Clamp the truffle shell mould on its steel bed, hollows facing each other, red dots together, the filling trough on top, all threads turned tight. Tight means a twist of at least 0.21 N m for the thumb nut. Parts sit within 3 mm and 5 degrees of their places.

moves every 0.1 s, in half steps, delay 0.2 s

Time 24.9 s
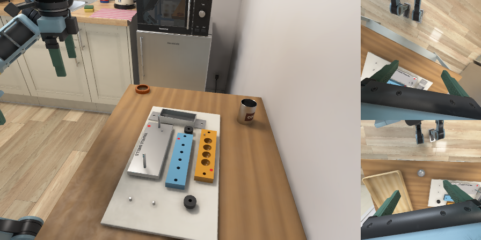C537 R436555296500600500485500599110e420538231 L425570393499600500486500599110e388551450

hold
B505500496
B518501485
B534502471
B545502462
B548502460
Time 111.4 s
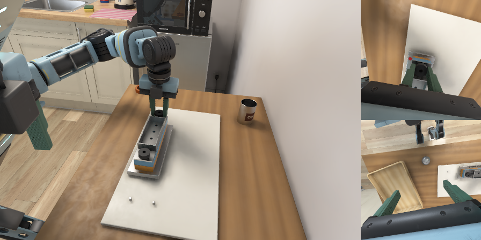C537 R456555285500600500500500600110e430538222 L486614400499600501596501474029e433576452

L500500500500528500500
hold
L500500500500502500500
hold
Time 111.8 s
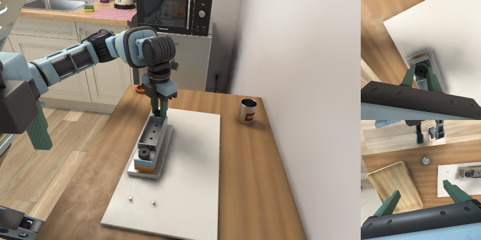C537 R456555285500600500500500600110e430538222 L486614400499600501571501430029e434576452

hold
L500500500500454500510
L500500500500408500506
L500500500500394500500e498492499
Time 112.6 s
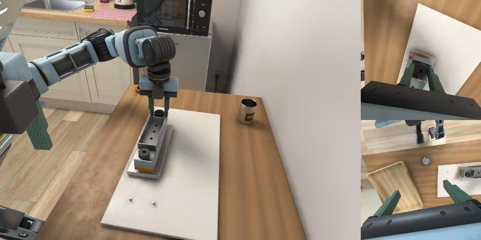C537 R456555285500600500500500600110e430538222 L486614400499600501600501506035e433575452

L500498500498480499488
L500500500500538500500
L500500500500586500500
L500500500500604500500
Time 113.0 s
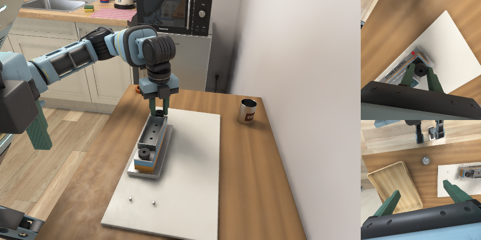C537 R456555285500600500500500600110e430537222 L486614400499600501595501532031e433575452

L500500500500608500500e500504500
L500500500500608500500
L500500500500600500500
L500500500500566500500
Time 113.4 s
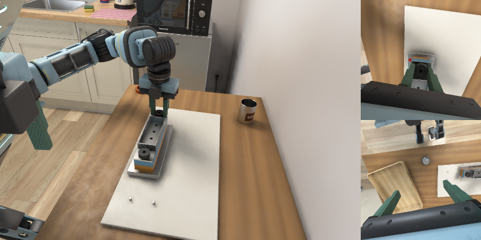C537 R456555285500600500500500600110e430538222 L486614400499600500593501463031e433576452

L500500500500520500510
L500500500500462500504e498492499
L500502500500416500500
L500500500500396500500
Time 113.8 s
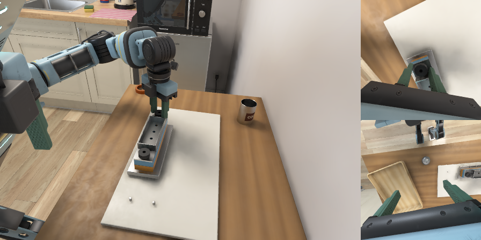C537 R456555285500600500500500600110e430538222 L486614400499600501580501440037e434577452

L500500500500392500500e498492499
L500500500500392500500
L500500500500398500500
L500500500500434500500
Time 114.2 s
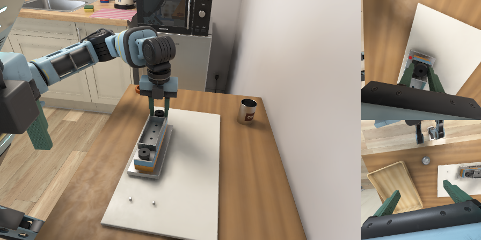C537 R456555285500600500500500600110e430537222 L486614400499600501600501506035e433576452

L500500500500480500488
L500500500500538500500e498496499
L500500500500584500500
L500500500500604500500
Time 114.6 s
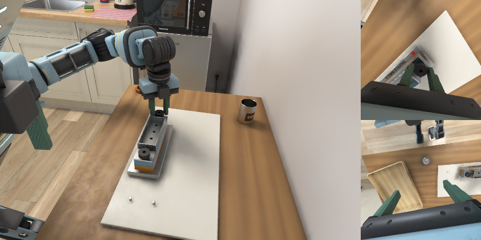C537 R456555285500600500500500600110e430537222 L486614400499600501595501532029e433575452

L500500500500608500500e500502500
L500500500500608500500
L500500500500600500490
L500500500500566500500
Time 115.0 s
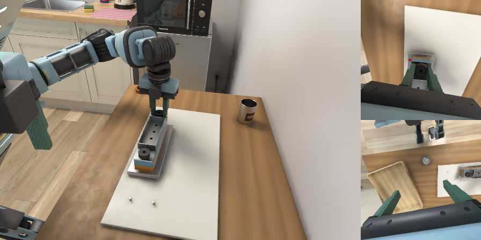C537 R456555285500600500500500600110e430537222 L486614400499600501593501464029e433576452

L500500500500522500510
L500500500500462500506
L500500500500416500500e498492499
L500500500500396500500
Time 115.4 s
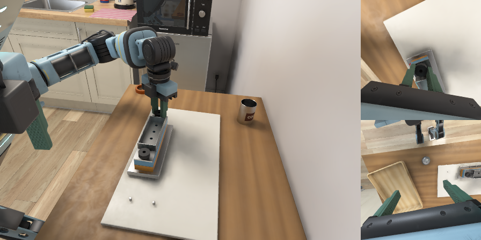C537 R456555285500600500500500600110e430537222 L486614400499600500575501434036e434577452

L500500500500392500500
L500502500500392500500e498492499
L500500500500398500500
L500498500500434500500
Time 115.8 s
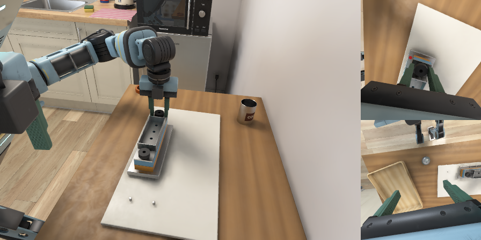C537 R456555285500600500500500600110e430537222 L486614400499600501600501506035e433576452

L500500500500480500488
L500500500500538500500
L500500500500584500500e500502500
L500500500500604500500
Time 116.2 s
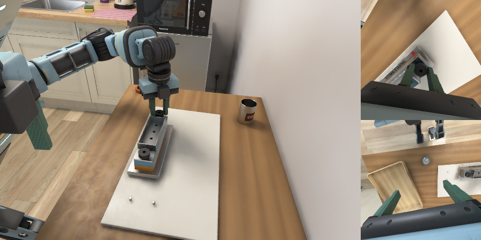C537 R456555285500600500500500600110e430537222 L486614400499600501595501532031e433575452

L500500500500608500500
L500500500500610500500e503504497
L500500500500602500500
L500500500500566500500
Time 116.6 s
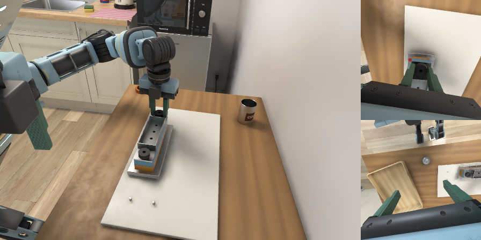C537 R456555285500600500500500600110e430537222 L486614400499600500593501463031e433576452

L500500500500520500510
L500500500500462500504
L500500500500414500500e498492499
L500502500499396502500
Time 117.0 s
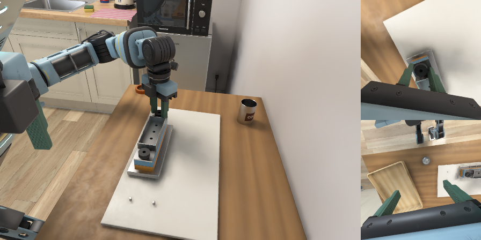C537 R456555285500600500500500600110e430538222 L486614400499600500580501440035e434577452

L500500500500394500500e498492499
L500500500500392500500
L500498500500400500500
L500500500500434500500e498490499
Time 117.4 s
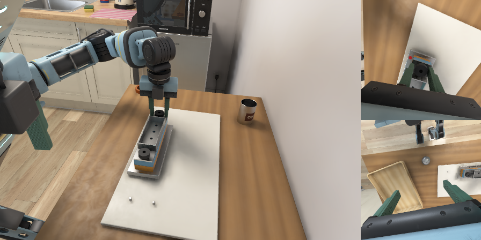C537 R456555285500600500500500600110e430538222 L486614400499600501600501506035e433576452

L500502500500472500500
L500500500
hold
hold
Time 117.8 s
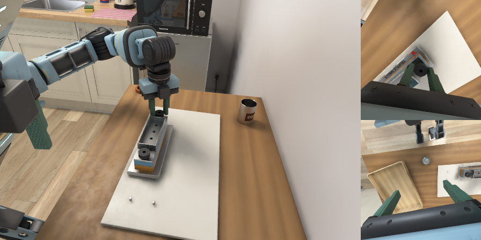C537 R456555285500600500500500600110e430537222 L486614400499600501589501546035e433574452

hold
L500500500500546500488
L500500500500590500500
L500500500500606500500
L500500500500608500500e500504500
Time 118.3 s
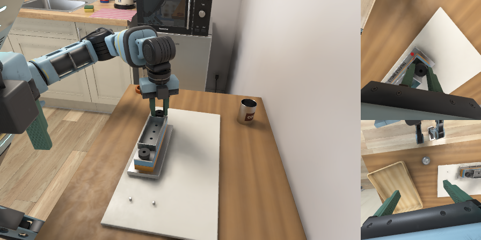C537 R456555285500600500500500600110e430537222 L486614400499600500597501523030e433575452

L500500500500608500500
L500500500500600500490
L500500500500566500500
L500500500500520500510
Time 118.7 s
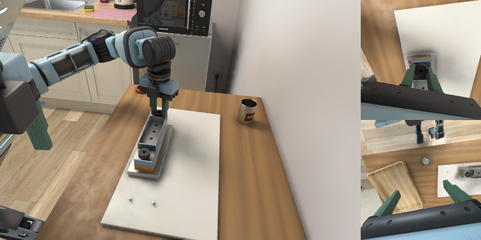C537 R456555285500600500500500600110e430538222 L486614400499600500584501446029e433576452

L500500500500462500506e498494499
L500500500500416500500
L500500500500396500500e498492499
L500502500500392500500
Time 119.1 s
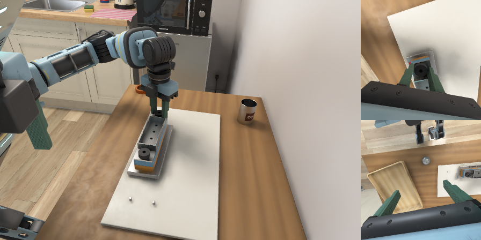C537 R456555285500600500500500600110e430537222 L486614400499600500585501448035e434577452

L500500500500392500500e498492499
L500500500500400500500
L500498500500434500500
L500500500500480500488
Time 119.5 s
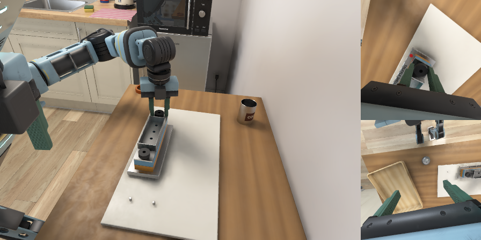C537 R456555285500600500500500600110e430538222 L486614400499600501594501534035e433575452

L500500500500538500500
L500500500500586500500e500500500
L500500500500604500500
L500500500500606500500
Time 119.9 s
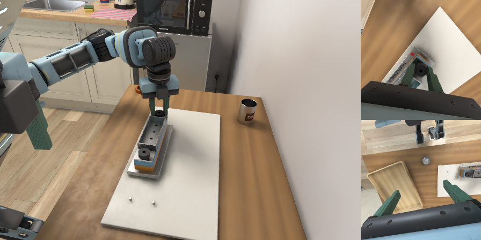C537 R456555285500600500500500600110e430538222 L486614400499600501597501523031e433576452

L500500500500608500500e502506499
L500500500500602500500
L500500500500566500500
L500500500500520500510
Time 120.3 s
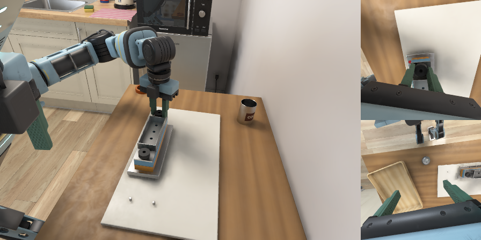C537 R456555285500600500500500600110e430538222 L486614400499600500584501446031e433577452

L500500500500462500504e498494499
L500500500500416500500
L500500500500396500500
L500502500500392500500e498492499
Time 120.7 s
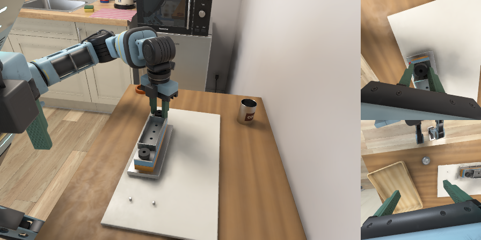C537 R456555285500600500500500600110e430537222 L486614400499600500585501448035e434577452

L500500500500392500500
L500498500500400500500
L500500500500436500500
L500500500500480500488
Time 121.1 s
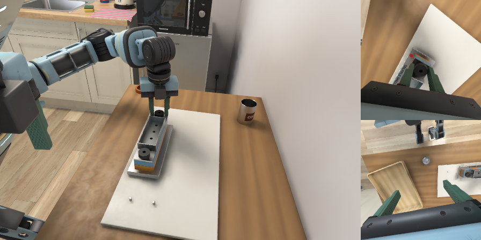C537 R456555285500600500500500600110e430537222 L486614400499600501597501526035e433575452

L500500500500538500500e501496498
L500500500499584502500
L500500500499604502500
L500500500500608500500e499506502
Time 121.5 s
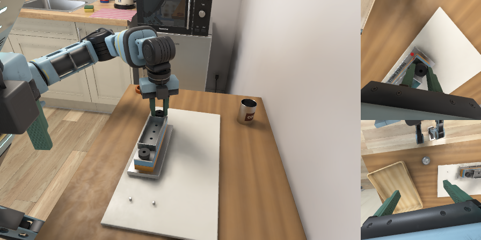C537 R456555285500600500500500600110e430538222 L486614400499600501599501514029e433575452

L500500500500608500500
L500500500500600500490e500502500
L500500500500566500500
L500500500500520500510
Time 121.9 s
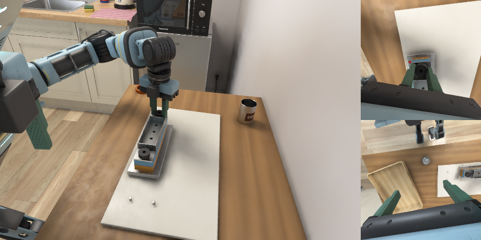C537 R456555285500600500500500600110e430537222 L486614400499600501584501446029e434577452

L500500500500462500506
L500500500500416500500
L500500500500396500500e496490501
L500500500500392500500
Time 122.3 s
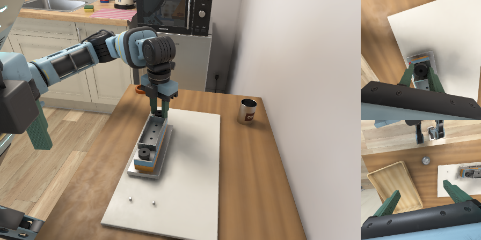C537 R456555285500600500500500600110e430537222 L486614400499600501590501457035e434577452

L500500500500392500500
L500500500500400500500
L500500500500434500500
L500500500500480500488
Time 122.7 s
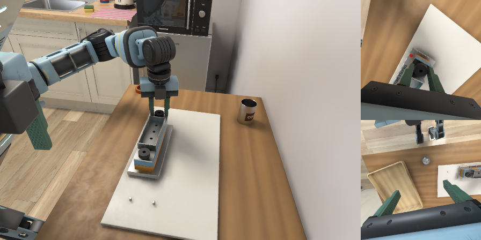C537 R456555285500600500500500600110e430538222 L486614400499600501594501534035e433576452

L500500500500538500500e498496499
L500500500500584500500
L500500500500604500500
L500500500500608500500e500502500
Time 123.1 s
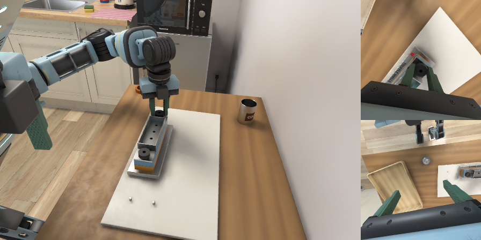C537 R456555285500600500500500600110e430537222 L486614400499600501599501514031e433575452

L500500500500608500500
L500500500500602500500
L500500500500566500500
L500500500500528500500
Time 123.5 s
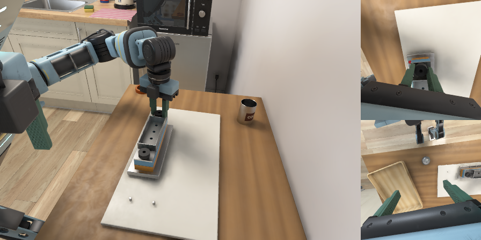C537 R456555285500600500500500600110e430537222 L486614400499600501584501446031e433576452

hold
hold
L500500500500456500510e499490498
L500500500500410500504
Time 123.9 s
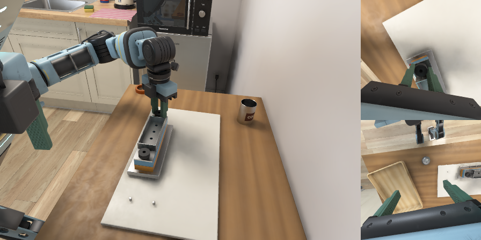C537 R456555285500600500500500600110e430537222 L486614400499600501571501430031e434577452

L500500500500394500500
L500500500500392500500
L500500500500392500500e498492499
L500500500500400500500
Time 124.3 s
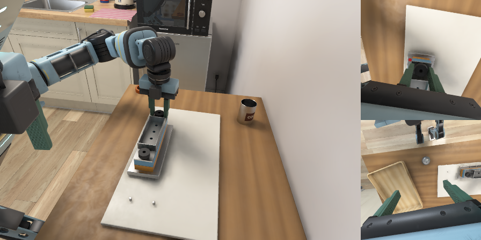C537 R456555285500600500500500600110e430537222 L486614400499600501599501486035e433576452

L500500500500434500500
L500500500500480500488
L500500500500538500500
L500500500500584500500e500502500
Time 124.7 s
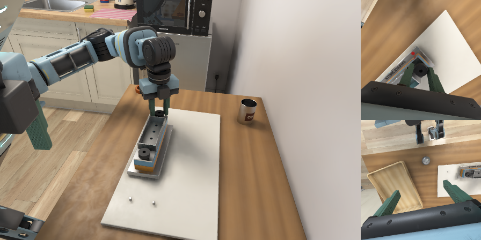C537 R456555285500600500500500600110e430538222 L486614400499600501590501544034e433575452

L500500500500604500500
L500500500500608500500
L500500500500608500490e500502500
L500500500499602502500
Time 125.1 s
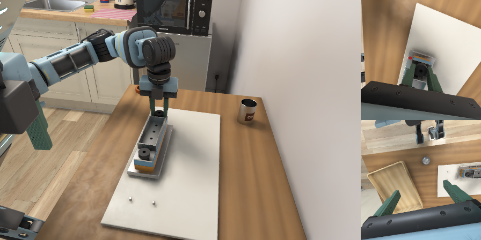C537 R456555285500600500500500600110e430538222 L486614400499600501596501473029e434577452

L500500500499566502500
L500500500500520500510
L500500500500462500506
L500500500499416502500e498494499
